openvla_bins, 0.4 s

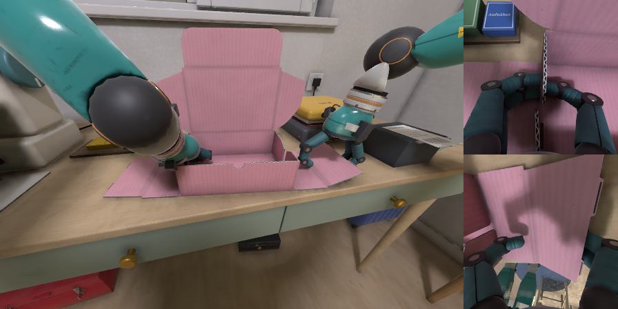R 211 34 371, -21 83 52, 98 15 16, 47, tips 0 -32 130, 12 31 131, -12 32 131. L -108 14 389, -3 24 97, 100 -5 4, 0, tips 0 9 128, 12 -6 130, -12 -6 131. Base. Head 0 31. Camera 990, 0 -85 -52

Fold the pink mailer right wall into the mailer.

106 119 121 152 126 134 71 128 128 128 128 128 128 128 127 128 128 128 128 128 128 128 1 128 128 128 128 128 128 128 128 128 128 128 128 128 128
